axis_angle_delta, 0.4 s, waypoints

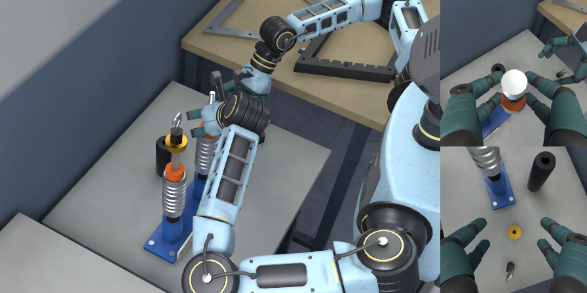R 447 -203 854, 22 45 -87, 90 -44 0, 75, tips 19 -46 131, 19 46 131, -19 45 131, -19 -45 131. L 473 -61 962, 47 -49 -73, -72 -69 0, 27, tips 19 22 131, 19 -21 131, -19 -23 131, -19 23 131. Base. Camera 212 811 1897, 17 -65 -74, -94 -34 8

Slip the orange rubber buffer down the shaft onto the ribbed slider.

right position: 0.0 0.0 0.0; gripper: 7.6; thumb: 0.0 0.1 0.0; index: 0.0 0.0 0.0; middle: 0.0 0.0 0.0; ring: 0.0 0.0 0.1
left position: 0.1 0.0 -1.1; rotation: 0.52 0.85 0.07 0.1; gripper: 2.8; thumb: 0.0 0.0 0.0; index: 0.0 -0.1 0.0; middle: 0.0 1.8 -0.5; ring: 0.0 -1.6 -0.5
